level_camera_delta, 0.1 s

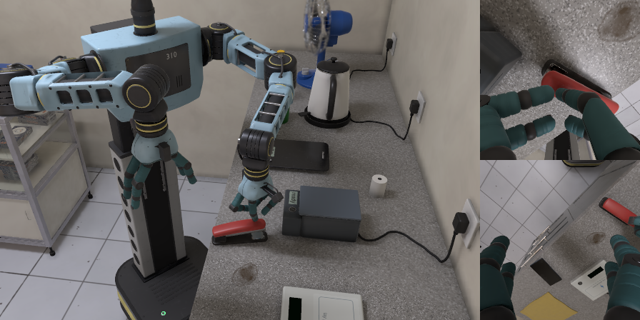R -167 550 695, 0 100 0, 80 0 60, 112, tips 19 -66 131, 19 66 131, -19 66 131, -19 -66 131. L 37 756 829, 0 100 -1, -80 0 -60, 0, tips 1 2 133, 19 -13 106, -19 -13 106, -19 13 106. Camera 837, 0 57 82, 100 0 0

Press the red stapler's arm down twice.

R499500500500500500500 L500493500500500500500t500499500i500500500m500499500r500501501
